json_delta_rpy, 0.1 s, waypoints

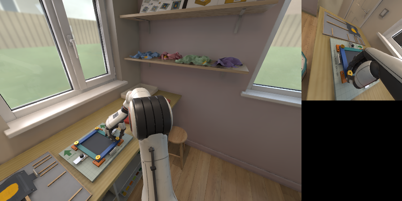R 561 -118 868, 2 -1 -100, 37 93 0, 16, tips 21 48 176, 34 85 178, 9 84 177, -14 61 79, -31 59 72. Base. Camera 8 94 1452, 64 -59 -49, -68 -73 0

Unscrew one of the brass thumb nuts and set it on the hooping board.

{"arm": {"position": {"x": -0.8, "y": -0.2, "z": 2.2}, "rotation": {"roll": 0.7, "pitch": 1.4, "yaw": 27.5}, "grip": 0.00, "thumb": {"thumb_x": 1.2, "thumb_y": 15.8, "thumb_z": -4.9}, "index": {"index_x": -1.9, "index_y": -9.8, "index_z": -3.2}, "middle": {"middle_x": -0.2, "middle_y": -6.7, "middle_z": -3.0}, "ring": {"ring_x": -0.7, "ring_y": -1.0, "ring_z": 0.5}, "little": {"little_x": 0.8, "little_y": -0.3, "little_z": 0.5}}, "base": {"forward": 0.3, "left": -0.4, "turn_left": 0.0}}
